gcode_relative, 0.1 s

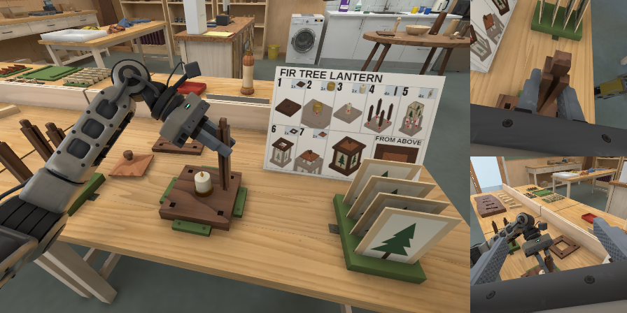R 354 -80 454, 63 77 -11, 77 -61 19, 110. L 462 59 185, -8 -81 -58, -99 10 0, 21. Base. Camera 125 9 438, 77 8 -64, 10 -100 0

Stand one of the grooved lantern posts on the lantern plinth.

T2 G91 G1 X15.7 Y-1.6 Z-0.6 A0.0 B0.0 C0.0 S11.4
